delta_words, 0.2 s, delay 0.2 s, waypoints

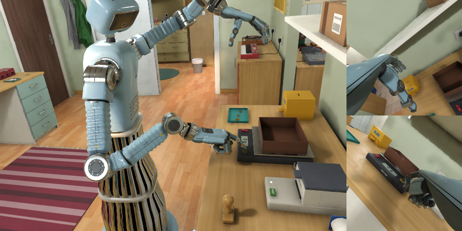R 145 555 831, 14 99 1, 99 -14 3, 0, tips 34 119 85, 32 169 125, 6 62 69, -9 58 63, -22 57 57. L 283 193 1077, 0 100 0, -99 0 10, 108, tips 16 -23 126, 25 -155 127, 6 -155 127, -11 -156 122, -28 -156 103. Camera 589, -4 41 91, 100 9 0

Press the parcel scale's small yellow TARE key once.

R left 2 up 25 near 3 tipleft 1t500500500i500496502m500500500r500500500l500500500 L right 1
